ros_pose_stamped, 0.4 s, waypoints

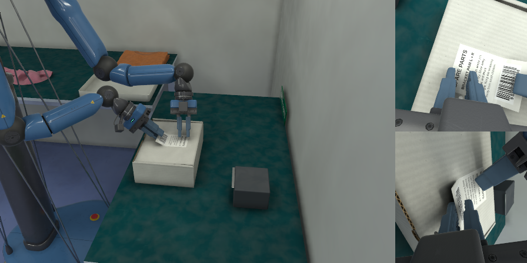R 490 -1 111, 77 0 -64, 64 0 77, 12. L 580 18 107, 8 -55 -83, -99 -13 -1, 19. Base. Camera 763 -1019 802, -11 83 -55, 99 13 0
right_pose: {position: {x: 0.4902, y: -0.0014, z: 0.1110}, orientation: {x: 0.641, y: 0.640, z: 0.301, w: 0.298}}
right_gripper: {position: 0.0125}
left_pose: {position: {x: 0.5800, y: 0.0183, z: 0.1074}, orientation: {x: 0.718, y: -0.633, z: 0.221, w: 0.189}}
left_gripper: {position: 0.0192}
base: {forward: 0.0000, left: 0.0000, turn_left: 0.000}

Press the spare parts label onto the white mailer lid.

right_pose: {position: {x: 0.4760, y: -0.0043, z: 0.1362}, orientation: {x: 0.641, y: 0.641, z: 0.300, w: 0.297}}
left_pose: {position: {x: 0.5802, y: 0.0191, z: 0.1013}, orientation: {x: 0.720, y: -0.632, z: 0.216, w: 0.190}}
left_gripper: {position: 0.0196}
base: {forward: 0.0002, left: 0.0000, turn_left: 0.000}
